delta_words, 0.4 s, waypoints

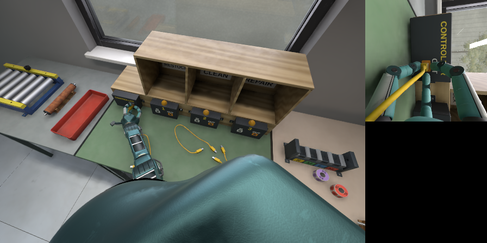R -303 717 559, -11 14 98, 55 -82 18, 21, tips 0 -21 153, 17 10 152, -15 9 152. Base. Head -43 57. Camera 768, 0 84 54, 100 0 0

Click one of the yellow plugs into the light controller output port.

R left 12 down 2 near 20 tipnear 1 cw 3 tipright 1 open 1t500500500i500501500m498501501 B500500500
